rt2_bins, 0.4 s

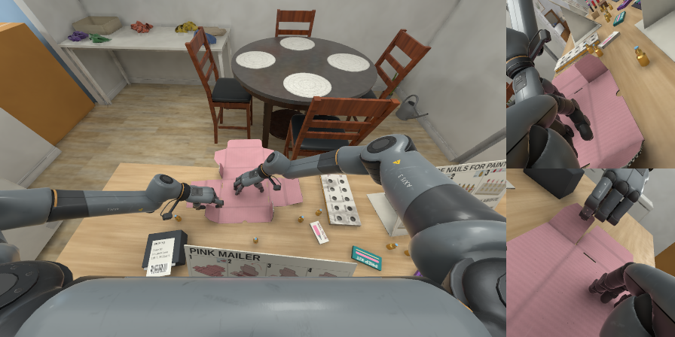R 495 17 17, 0 3 -100, -3 100 3, 96, tips 17 -10 122, 29 106 123, 6 107 125, -18 107 121. L 402 176 52, 2 -10 -99, -20 97 -10, 24, tips 17 -18 107, 26 -74 109, 6 -44 75, -13 -40 67. Base. Head 0 54. Camera 119 0 719, 58 0 -81, 0 -100 0

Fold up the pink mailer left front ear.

0 128 128 128 128 128 128 0 128 128 128 128 128 128 128 128 129 128 128 128 123 129 137 123 127 128 202 128 128 128 128 128 128 128 128 128 128 128 128 128 128 128 128 128
